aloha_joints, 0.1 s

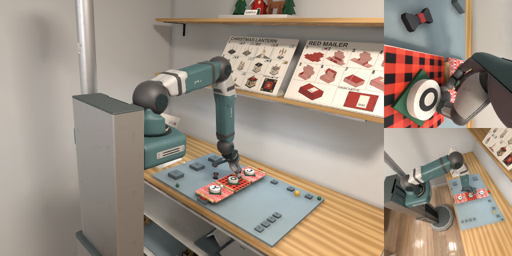R joints -1 70 100 -33 -48, 617 -3 925, 25 -44 -86, 78 61 -9, 2, tips 18 34 106, 18 58 108, 7 43 71. Torso joints 905. Base. Camera -484 -718 1582, 68 66 -30, 71 -70 5
[-0.022, 1.228, 1.753, -0.572, -0.845, 0.02, 0.018, 0.034, 0.106, 0.018, 0.058, 0.108, 0.007, 0.043, 0.071, 0.905, 0.000, 0.000, 0.000]

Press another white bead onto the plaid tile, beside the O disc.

[-0.022, 1.241, 1.741, -0.572, -0.845, 0.00, 0.018, 0.039, 0.104, 0.019, 0.052, 0.105, 0.007, 0.043, 0.068, 0.905, 0.000, 0.000, 0.000]
